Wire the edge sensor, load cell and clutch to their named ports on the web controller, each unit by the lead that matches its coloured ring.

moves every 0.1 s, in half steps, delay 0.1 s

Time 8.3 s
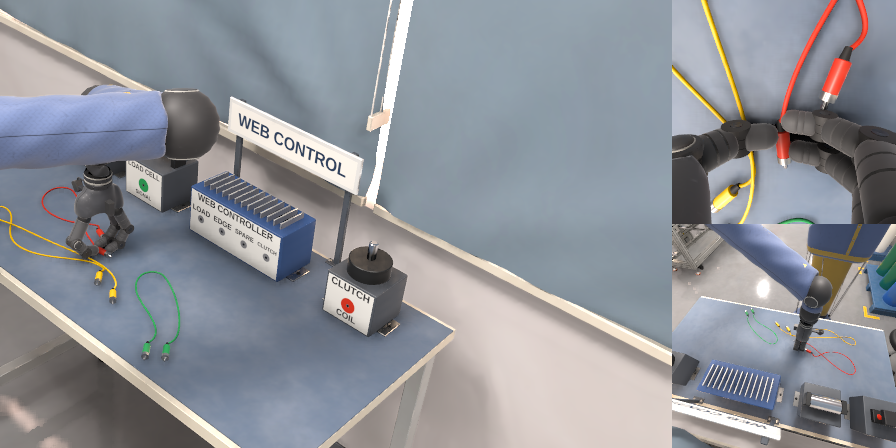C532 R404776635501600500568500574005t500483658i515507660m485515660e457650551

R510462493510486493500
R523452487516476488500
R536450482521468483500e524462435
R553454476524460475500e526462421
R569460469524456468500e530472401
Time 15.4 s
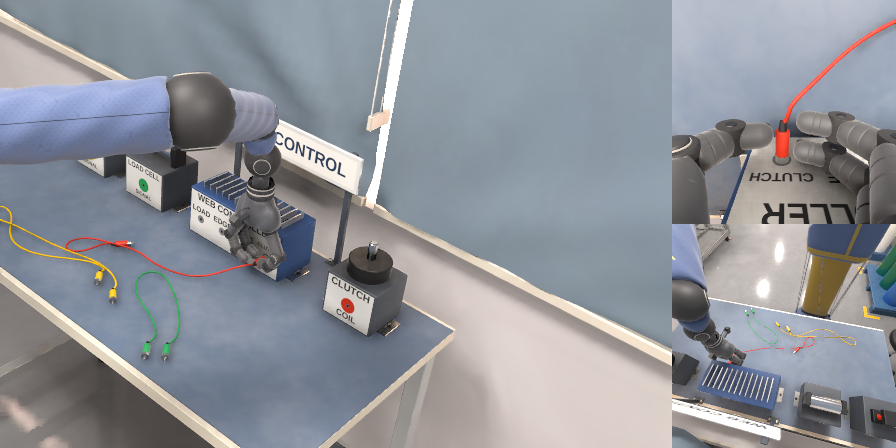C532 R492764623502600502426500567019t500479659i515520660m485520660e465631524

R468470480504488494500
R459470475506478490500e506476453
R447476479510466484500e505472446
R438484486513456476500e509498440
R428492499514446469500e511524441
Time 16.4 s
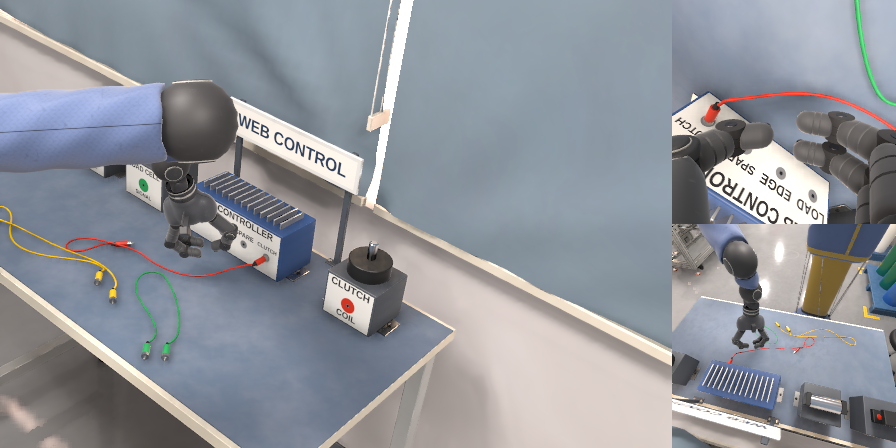C532 R462759623531591529406533499019t500479659i515520660m485520660e467629509

R420508532476440496500e492502557
R421508534467440505500e483482584
R423508533463440511500e477480594
R425510530462442514500
R435508523466448517500
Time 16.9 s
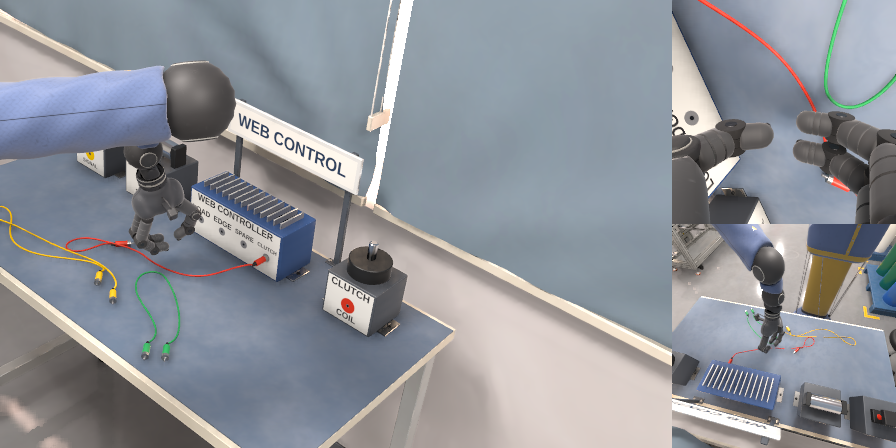C532 R441762631516597518423523441018t500479659i515520660m485520660e462626531

R444508518472454516500
R457510512479466512500
R469508509486478509500
R478504504494488505500
R487502502497494504500
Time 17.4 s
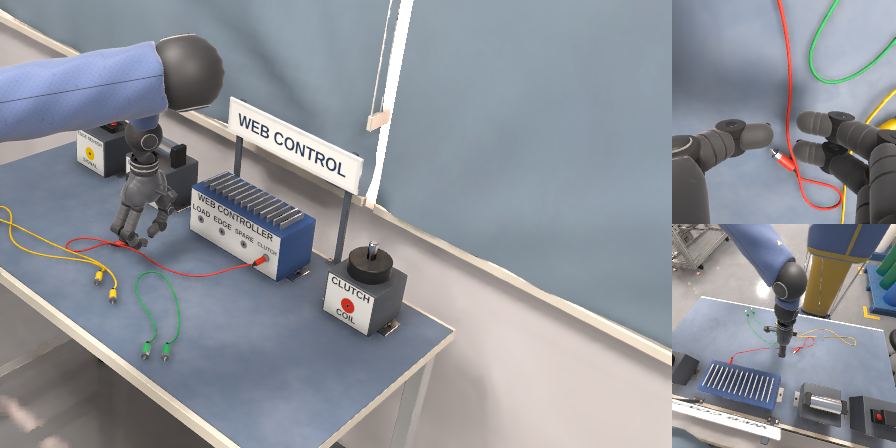C532 R428765635501600501445501416018t500479659i515520660m485520660e457626545

R493500499498498501500
hold
hold
hold
R497506499500502500500
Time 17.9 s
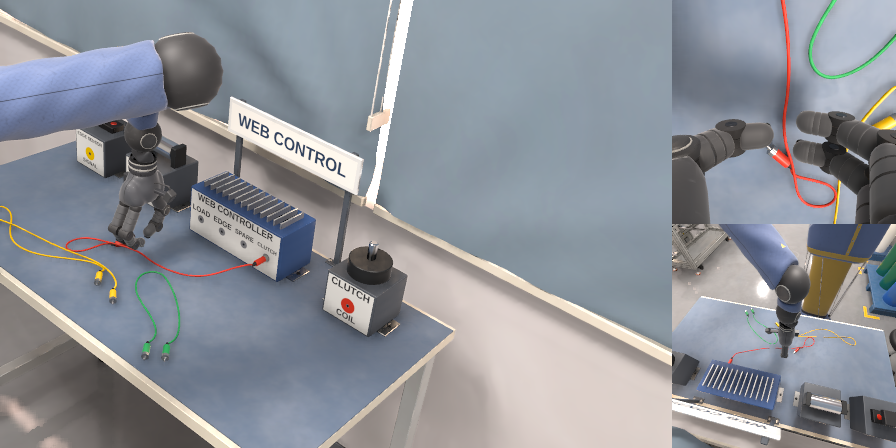C532 R427766635500600500447500415018t500479659i515520660m485520660e457626546

R497516499
R497532499500504500500e500520509
R496540500502506499500
R497538499
R498530496
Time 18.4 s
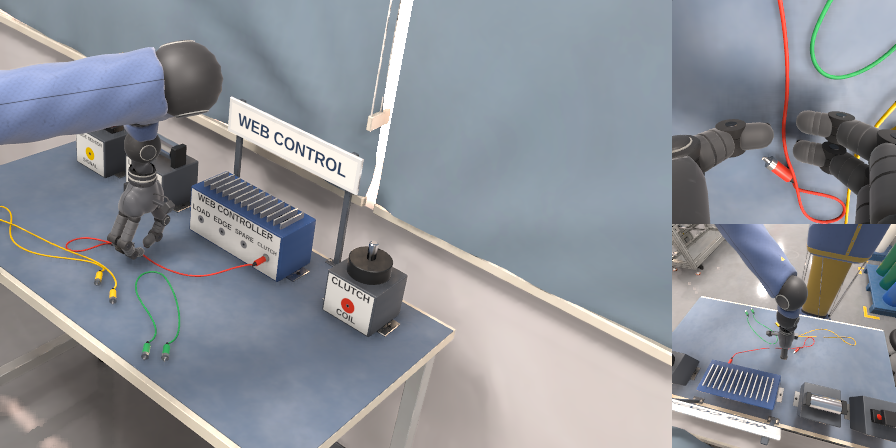C532 R427775635500600500444500417018t500479659i515520660m485520660e457631548

R497520499
R497510499
hold
hold
Rt500504500i500495500m500495500
R497500499
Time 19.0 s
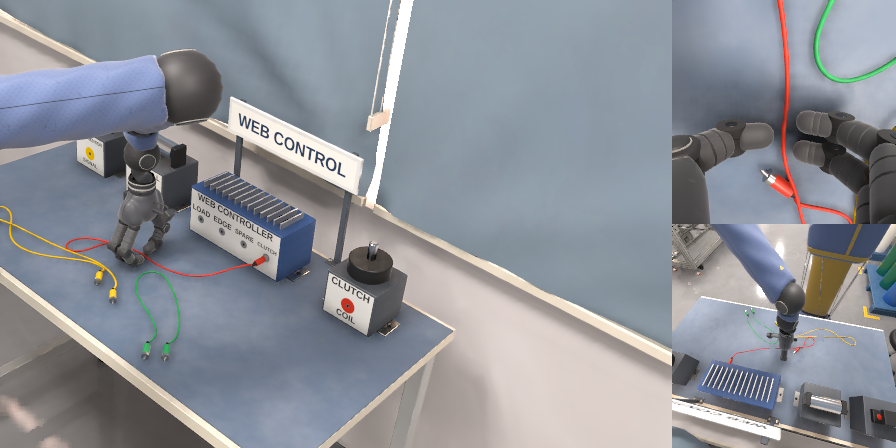C532 R427778635500600500444500417018t500479659i515520660m485519660e457633548

Rt500504500i500495500m500495500
Rt500503500i500495500m500495500
Rt500503500i500495500m500495500
Rt500503500i500495500m500495500
Rt500504500i500495500m500495500
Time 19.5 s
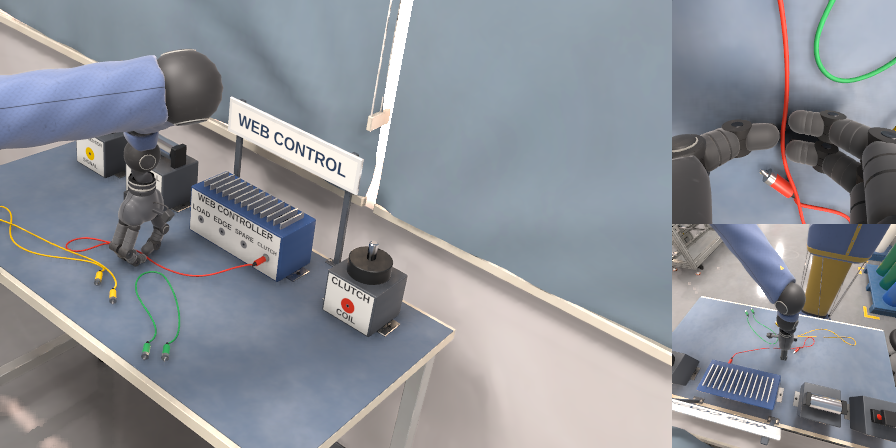C532 R427778635500600500444500417004t500485658i515512660m485511660e457633548

Rt500504500i500495500m500495500
Rt500504500i500495500m500495500
Rt500504500i500495500m500495500
Rt500499500i500495500m500495500
Rt500502499i500498499m500498499
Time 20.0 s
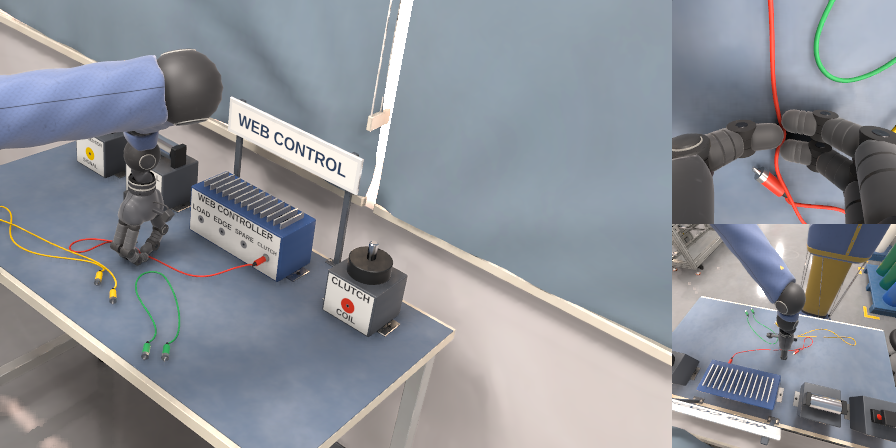C532 R427777635500600500444500417000t500488659i515506661m485507661e457633548

Rt500505497i500497498m500496498
Rt500508496i500496497m500496497
hold
Rt500506497
hold
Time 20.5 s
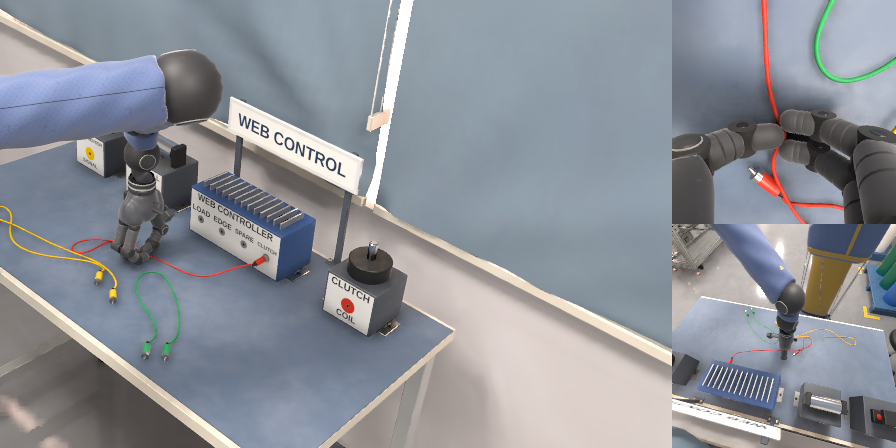C532 R427778635500600500444500417000t500489658i515506660m485506660e457633548

hold
R496498497
R496494495
R496486491m500496498
R496480487
R493482477
